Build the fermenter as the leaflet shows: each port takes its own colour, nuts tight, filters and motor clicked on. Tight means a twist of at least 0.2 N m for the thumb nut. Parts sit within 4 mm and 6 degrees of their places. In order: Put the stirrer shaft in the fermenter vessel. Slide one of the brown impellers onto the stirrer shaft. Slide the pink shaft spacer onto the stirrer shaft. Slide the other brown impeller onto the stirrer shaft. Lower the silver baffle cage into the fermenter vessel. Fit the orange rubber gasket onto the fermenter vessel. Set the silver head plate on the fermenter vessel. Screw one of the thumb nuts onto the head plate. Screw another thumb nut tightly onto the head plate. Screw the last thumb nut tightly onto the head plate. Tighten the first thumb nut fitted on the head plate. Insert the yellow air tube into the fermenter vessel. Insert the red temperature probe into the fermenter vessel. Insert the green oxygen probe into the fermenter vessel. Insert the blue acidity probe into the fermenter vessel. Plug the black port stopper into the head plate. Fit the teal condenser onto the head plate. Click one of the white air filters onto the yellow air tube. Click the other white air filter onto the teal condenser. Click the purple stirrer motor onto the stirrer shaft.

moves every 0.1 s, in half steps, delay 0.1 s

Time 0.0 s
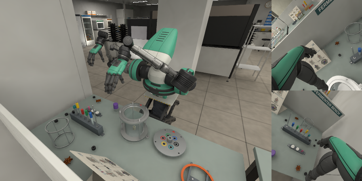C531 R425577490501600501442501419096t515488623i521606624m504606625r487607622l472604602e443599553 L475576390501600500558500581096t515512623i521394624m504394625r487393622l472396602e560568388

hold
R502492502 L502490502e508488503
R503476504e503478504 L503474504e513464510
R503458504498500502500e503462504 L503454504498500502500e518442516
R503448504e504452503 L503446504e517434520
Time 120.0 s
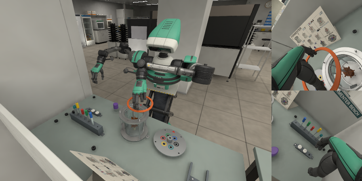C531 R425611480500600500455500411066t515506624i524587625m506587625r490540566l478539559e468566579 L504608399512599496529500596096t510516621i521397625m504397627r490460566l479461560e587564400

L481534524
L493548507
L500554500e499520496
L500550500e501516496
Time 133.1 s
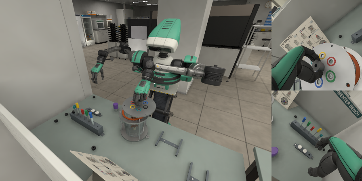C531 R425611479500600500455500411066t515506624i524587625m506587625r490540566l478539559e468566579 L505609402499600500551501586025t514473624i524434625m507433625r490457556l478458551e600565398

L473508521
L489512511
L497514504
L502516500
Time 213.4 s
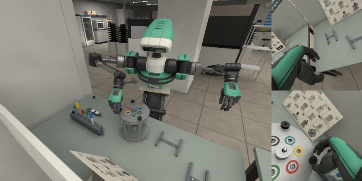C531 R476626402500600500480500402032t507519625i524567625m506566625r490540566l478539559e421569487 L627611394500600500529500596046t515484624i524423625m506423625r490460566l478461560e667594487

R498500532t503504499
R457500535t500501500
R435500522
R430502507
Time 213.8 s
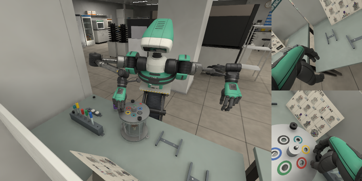C531 R478626407500600499480499402027t516528624i524567625m507572627r490540566l478539559e420570490 L627611394500600500529500596046t515484624i524423625m506423625r490460566l478461560e667594487

R454502500m499495498
R482500500m500499500
hold
hold
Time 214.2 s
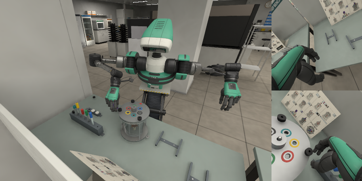C531 R469626408500600500480500402025t515527625i524567625m506566625r490540566l478539559e418573497 L627611394500600500529500596046t515484624i524423625m506423625r490460566l478461560e667594487

R508500483
R519500466e510484457
R545500468e520476442
R565498480
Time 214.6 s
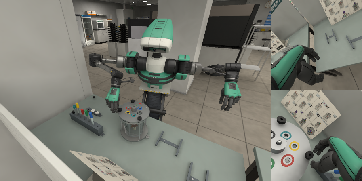C531 R470626404500600500480500402025t515527625i524567625m507567626r490540566l478539559e419571493 L627611394500600500529500596046t515484624i524423625m506423625r490460566l478461560e667594487

R564500502t506502500
R544498518t510508499
R500500530t504504499
R457500535t500501500
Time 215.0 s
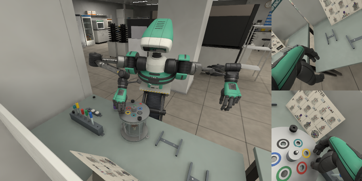C531 R482626404500600500480500402026t515526624i524567625m507567626r490540566l478539559e422568484 L627611394500600500529500596046t515484624i524423625m506423625r490460566l478461560e667594487

R435500522
R431502503m499495498
R460502483m499495498
R500500468m500499499e506488471
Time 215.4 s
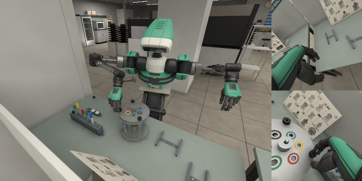C531 R471626407500600499480500402027t515527624i524570626m507568626r490540566l478539559e418572495 L627611394500600500529500596046t515484624i524423625m506423625r490460566l478461560e667594487

R543498467e519478444
R567498479e522476438
R564500500
R542500518t510508499
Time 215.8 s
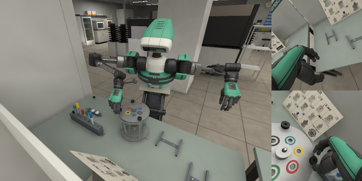C531 R476626402500600500480500402032t507520625i524567625m507566625r490540566l478539559e421569487 L627611394500600500529500596046t515484624i524423625m506423625r490460566l478461560e667594487

R498502532t503504499
R457500535t500501500
R435500522
R433502503
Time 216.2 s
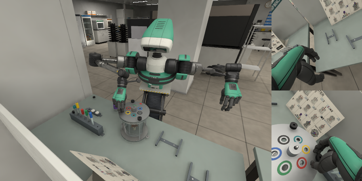C531 R478626407500600499480499402027t516528624i524567625m508572626r490540566l478539559e420570490 L627611394500600500529500596046t515484624i524423625m506423625r490460566l478461560e667594487

R462502483m499495499
R500500468m499499500
R543498467e519476446
R567498479m500501500
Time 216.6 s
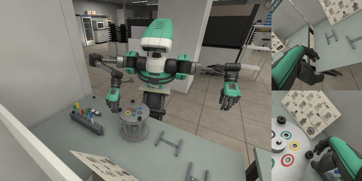C531 R470626404500600500480500402024t515527624i524567625m506566625r490540566l478539559e419572493 L627611394500600500529500596046t515484624i524423625m506423625r490460566l478461560e667594487

R564498500
R544500518t512508500
R500500532t504504499
R457500535t501501500
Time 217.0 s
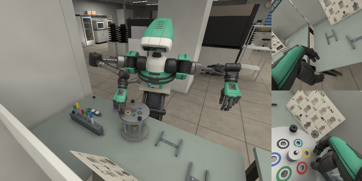C531 R482626404500600500480500402026t515526625i524567625m506567625r490540566l478539559e422568484 L627611394500600500529500596046t515484624i524423625m506423625r490460566l478461560e667593488

R433500519t499500500
R429502503m499494499
R458502482m499493499
R500500470m500498500
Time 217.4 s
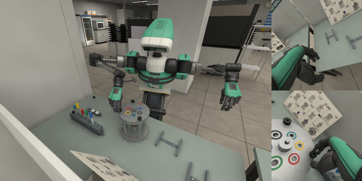C531 R471626407500600500480500402027t516527624i524569626m506568625r490540566l478539559e418572495 L627611394500600500529500596046t515484624i524423625m506423625r490460566l478461560e667593488

R543498467e517476444 Le502500500
R567498479m500501500
R564498500
R544498518t510509500
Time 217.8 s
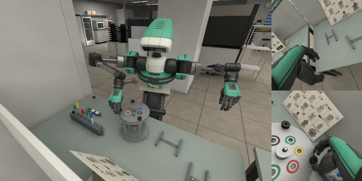C531 R476627402500600500480500402032t506519625i524567625m506566625r490540566l478539559e421569487 L627611394500600500529500596046t515484624i524423625m506423625r490460566l478461560e667593488

R498500532t503503500
R457500535t500501500
R435500520t499499500
R433502503
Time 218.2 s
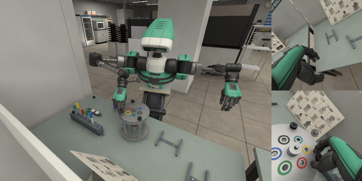C531 R478626407500600499480499402027t516527625i524567625m507572627r490540566l478539559e420570490 L627611394500600500529500596046t515484624i524423625m506423625r490460566l478461560e667593488

R458502482m500493498
R498500469i499496500m500498500e508488471
R541498467i500499500m500500501e517476444 Le501506496
R567498479m500501500e522476438
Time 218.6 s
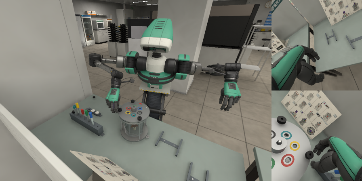C531 R470627404500600500480500402025t515527625i524567625m506566625r490540566l478539559e419571493 L627610394500600500529500596046t515484624i524423625m506423625r490460566l478461560e667593488

R564500500t505503500i500501500
R544496518t511509500
R498500532t503504499
R457500535t500501500
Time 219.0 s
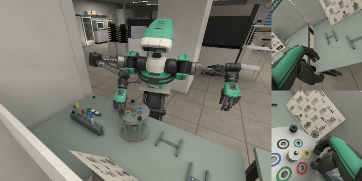C531 R482626404500600500480500402026t515526625i524567625m506567625r490540566l478539559e422568484 L627611394500600500529500596046t515484624i524423625m506423625r490460566l478461560e667594487

R435500520
R431502503
R456502482m499493499
R498500469i499496499m500498500
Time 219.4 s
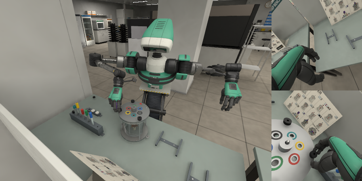C531 R472626407500600499480500402027t515527625i524570626m507568625r490540566l478539559e418572495 L627611394500600500529500596046t515484624i524423625m506423625r490460566l478461560e667594487

R543500467i500499500e519478444
R567500479m500501500e524474437
R564498500
R546496518t513508500
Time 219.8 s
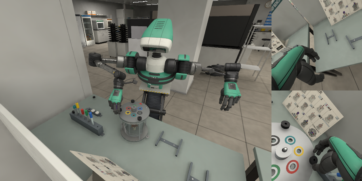C531 R476627402500600501479500402031t504520624i524567626m506566625r490540566l478539559e421569487 L627611394500600500529500596046t515484624i524423625m506423625r490460566l478461560e667594487

R500498530
R463500533t501501500
R460500511
R476500487t499499500
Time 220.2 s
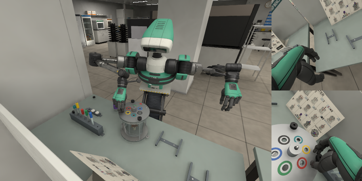C531 R479626407500600499480499402027t516528624i524567626m507572627r490540566l478539559e420570489 L627611394500600500529500596046t515484624i524423625m506423625r490460566l478461560e667594487

R492500485m499493498
hold
Rm500499500
Rm500501500
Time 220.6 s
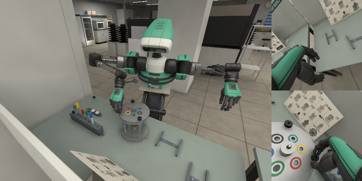C531 R476626405500600500480500402025t515527625i524567626m506566625r490540566l478539559e420570490 L627611394500600500529500596046t515484624i524423625m506423625r490460566l478461560e667594487

hold
hold
R498500500t500505500i500494500m500496500
R496500499
Rt500503500i500494500m500496500
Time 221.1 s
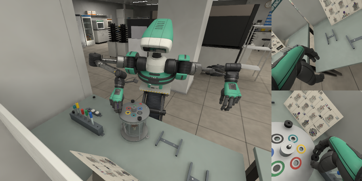C531 R476626405500600500480500402022t515528625i524564626m506565625r490540566l478539559e420570490 L627611394500600500529500596046t515484624i524423625m506423625r490460566l478461560e667594487

Rt499500499i500494499m500495500
R498500500t499503499i500498499m500499500
R498500500500502500500t500516496i499493498m500495498r500500499l501500499
R500500502500508500500t502529490i498488496m499490495r500500497l501500497
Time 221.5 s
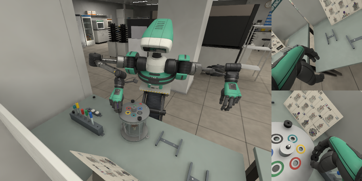C531 R475626405500600500480500402019t516527625i524561626m506562625r490540566l478539559e420570490 L627611394500600500529500596046t515484624i524423625m506423625r490460566l478461560e667594487

R500498502500514500500t503536485i497484494m499486493
R498498500500516500500i496484493r500500497
R498498500500518500500i496483493m500484492r500500497l500500498e506488489
R496498499500518500500l500500498
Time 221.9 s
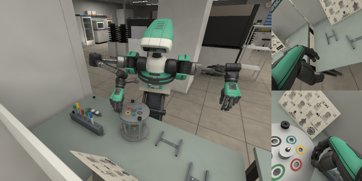C531 R476626405500600500470500405015t515531624i524560625m506562625r490540563l479539556e420570488 L627611394500600500529500596046t515484624i524423625m506423625r490460566l478461560e667594487

R496498499500518500500t505534485r500500497l500501498
R496498499500518500500
R496498499500518500500r500501497l501501498
R496498499500512502500
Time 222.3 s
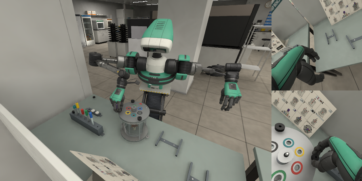C531 R476626405500600500458500409015t514531624i524559625m508563625r490540559l479540554e422568485 L627611394500600500529500596046t515484624i524423625m506423625r490460566l478461560e667595487

Rt507534485r500501498l500501498
R496498501
hold
R496498501500502500500t508534485m497483492r500501499l500501499
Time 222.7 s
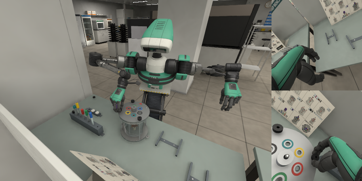C531 R476626405500600500455500411015t513531624i524559625m508563625r490541557l478541552e422567484 L627611394500600500529500596046t515484624i524423625m506423625r490460566l478461560e667595487

R496498501500508500500
R496498501500514500500
R496498501500518500500t508534485r499501499
R496498499500520500500
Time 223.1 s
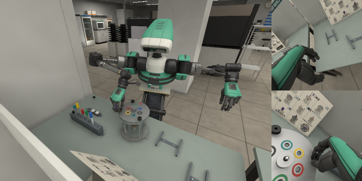C531 R476626405500600500450500414015t514531624i524559625m504562625r490542556l478542551e423567483 L627611394500600500529500596046t515484624i524423625m506423625r490460566l478461560e667595487

R496498499500520500500
R496498499500520500500
R496498501500518500500
R498498502500518500500
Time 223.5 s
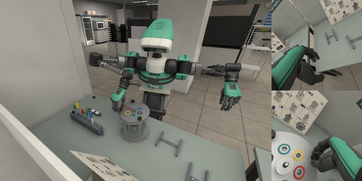C531 R475626405500600500438500421014t515531624i524559625m504561625r490543556l478542551e424567479 L627611394500600500529500596046t515484624i524423625m506423625r490460566l478461560e667595487

hold
hold
hold
R496498499500508500500e505492495
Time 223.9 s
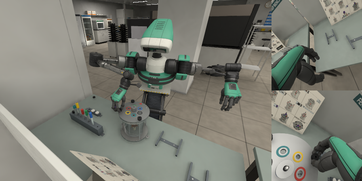C531 R475626405500600500434500425014t515531624i524560625m504561625r490543556l478542551e425566477 L627611394500600500529500596046t515484624i524423625m506423625r490460566l478461560e667595487

R496498499500516500500e510490487
R498498500500520500500
R498498502500520500500i496482493
R498498502500518500500
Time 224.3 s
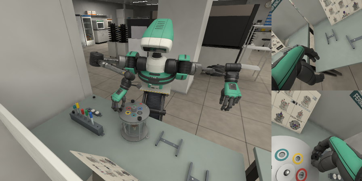C531 R475626405500600500426500432014t515531624i524560625m504561625r490543556l478542551e427565475 L627611394500600500529500596046t515484624i524423625m506423625r490460566l478461560e667594487

R498498502500518500500
R498498502500518500500
R498498502500518500500
hold
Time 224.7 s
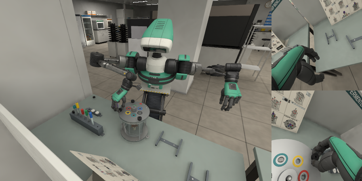C531 R475626405500600500418500442014t514531624i524560626m504561625r490543556l478542551e429565472 L627611394500600500529500596046t515484624i524423625m506423625r490460566l478461560e667594487

hold
hold
R496498501500510500500
R496498501500516500500
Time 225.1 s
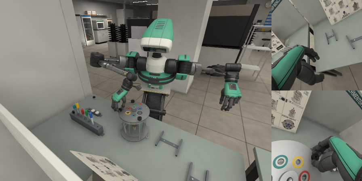C531 R475626405500600500416500445014t514531624i524559626m504561625r490543556l478542551e429565471 L627611394500600500529500596046t515484624i524423625m506423625r490460566l478461560e667594487

R498498502500518500500
R497498504500520500500
R496498503502520500500t512534485i496482492e512492487
R496498503502520500500
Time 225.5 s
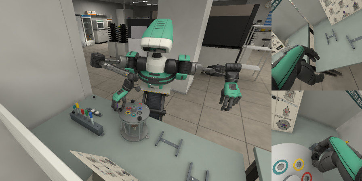C531 R475626405500600499410500456014t511531624i524558625m504562625r490543556l478542551e431565468 L627611393500600500529500596046t515484624i524423625m506423625r490460566l478461560e667594487

R497498504500520500500
R497498506500518500500
R495498505500512500500
Rt515534485
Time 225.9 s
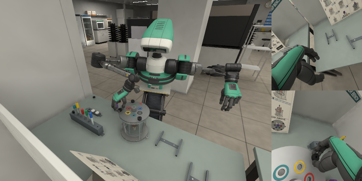C531 R475626405500600500406500467013t510532624i525558625m504562625r490543556l478542551e433564466 L627611393500600500529500596046t515484624i524423625m506423625r490460566l478461560e667595487

hold
Rt516534484
Rt513526490i496487494m501487494
Rt505509498i499496498m501496498
Rt500499500i500501500m499500500
Rt500499500i500501500m499501500
Rt500499500i499502500m499501500
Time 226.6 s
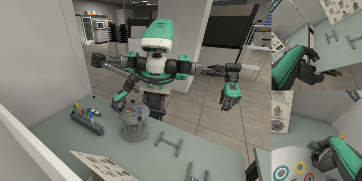C531 R475626405500600499405500468017t510529624i526559625m504563625r490543556l478542551e434564466 L627611393500600500529500596046t515484624i524423625m506423625r490460566l478461560e667595487

Rt501499500i499502500m500503500
Rt501495500i500506500m500506500r500499501l500499501
Rt503494499i500509499m501507500r501497503l501498504
Rt504496500i499508500m502504500r500498506l500499503
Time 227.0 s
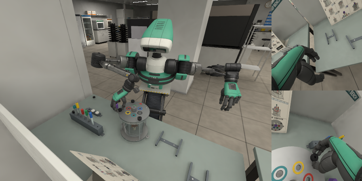C531 R475626405500600500405500469025t511526624i525565625m504567625r490542557l478542551e433564466 L627611394500600500529500596046t515484624i524423625m506423625r490460566l478461560e667595487

Rt503499500i499503500m502501500r500499504l501498505
Rr500500503l500499503
Rt501501500r500500502l500500503
R500500500500494500500r500500502l500500502
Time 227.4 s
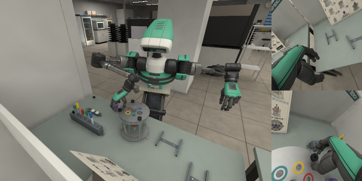C531 R475626405500600500405500469031t514523624i524570625m506570625r490540562l478540556e433564466 L627611394500600500529500596046t515484624i524423625m506423625r490460566l478461560e667595487

R500500500500460500500r500500502
R500500500500430500500r500500502
R500498502500444502500r500500502l501500501e472502543
Rr500500502
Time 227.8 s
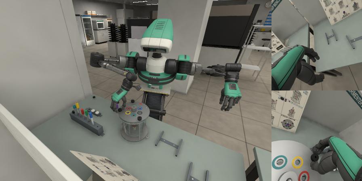C531 R475626405500600500420500441031t514524624i524569625m506570625r490540564l478540558e429565471 L627611394500600500529500596046t515484624i524423625m506423625r490460566l478461560e667595487

R502500500500496500500
Rl500499501
R500500498
R498498500
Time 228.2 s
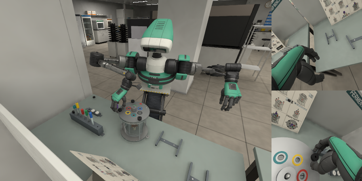C531 R475626405499600500422500437031t514524624i524569625m506570625r490540566l479539559e428565473 L627611394500600500529500596046t515484624i524423625m506423625r490460566l478461560e667594487

hold
hold
Rt501503500i499497500m500497500
Rt501504500i499496500m500496500
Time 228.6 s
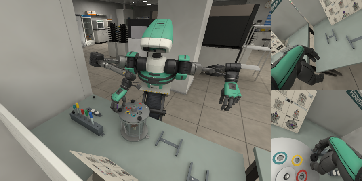C531 R475626405500600500422500437031t515524624i524569625m506570625r490540566l479539560e428565473 L627611394500600500529500596046t515484624i524423625m506423625r490460566l478461560e667594487

Rt500504500i500496500m500496500
R500500500t500504500i500496500m500496500
Ri500496500m500496500
Rt500498500i500496500m500496500
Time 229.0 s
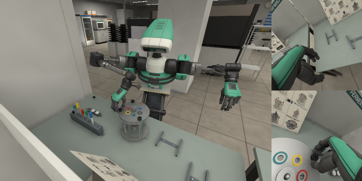C531 R475626405500600500422500437021t515528624i524564625m506564625r490540566l479539560e428565473 L627611394500600500529500596046t515484624i524423625m506423625r490460566l478461560e667594487

Rt500498500i500495500m500498500
Rt501509498i499497499m500497499l500500499
R500500500t502522494i498491497m499491496r500500497l501501498
Rt503529490i498488495m499488494l501500497
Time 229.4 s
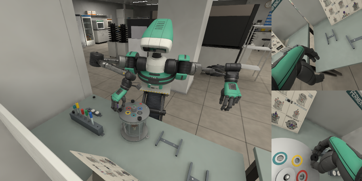C531 R475626405500600500422500437019t515528624i523561625m506562625r490540566l478539559e428565473 L627611394500600500529500596046t515484624i524423625m506423625r490460566l478461560e667594487

Rt502523492i499490496m500490495r500500497l501501497
Rt502523492i498488496m500489496r500500497
Rr500500497l501500498
Rt502525491i498488496m499488495r500500497l500500498
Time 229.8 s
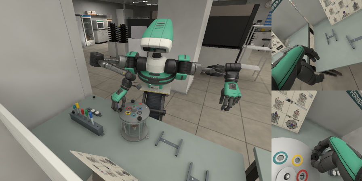C531 R475626405500600500422500437016t515530624i524561625m506561625r490540562l479540556e428565473 L627611394500600500529500596046t515484624i524423625m506423625r490460566l478461560e667594487

Rt502526490r500500497l500500498
Rt502527490i498487495l500500498
R498500500500502500500t502529489i497486495m500487494r500501497l500501498
R498498500500508500500t503532487i497484494m500486493l500501498
R500498500500514500500t503532486
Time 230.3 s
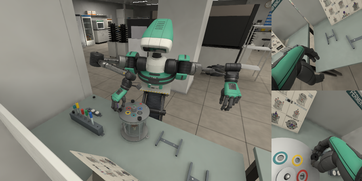C531 R475626405500600500422500437016t515530624i524561625m505561625r490540558l479540553e428565473 L627611394500600500529500596046t515484624i524423625m506423625r490460566l478461560e667594487

R500500500500518500500r500501499l500501499
R498500500500518500500i497485494
R498498500500518500500
R498498502500518500500r499502499
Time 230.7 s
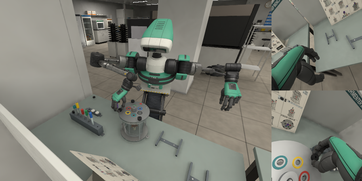C531 R475626405499600500415499447015t513530624i524560625m505561625r490541557l478541551e430565470 L627611394500600500529500596046t515484624i524423625m506423625r490460566l478461560e667594487

R498500502500518500500
R498500502500516500500
hold
Rt509531487m500484493
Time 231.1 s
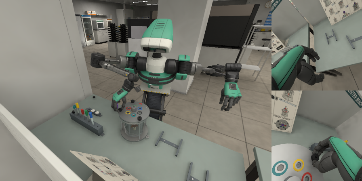C531 R475626405499600500409499458015t511531624i524560625m505561625r490543556l478542551e432565468 L627611394500600500529500596046t515484624i524423625m506423625r490460566l478461560e667594487

hold
hold
R498500502500508500500
R498500502500516498500e509496491
R497500504500520498500t510532487m499484492
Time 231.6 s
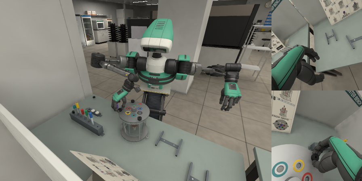C531 R475626405499600499408499460015t511531624i524560625m506562625r490543556l478542551e432565467 L627611394500600500529500596046t515484624i524423625m506423625r490460566l478461560e667594487

R497500504500520500500
R497500504502518500500t512532487e511492489
R497500504502518500500
R497500504500520500500t514532486e513484492
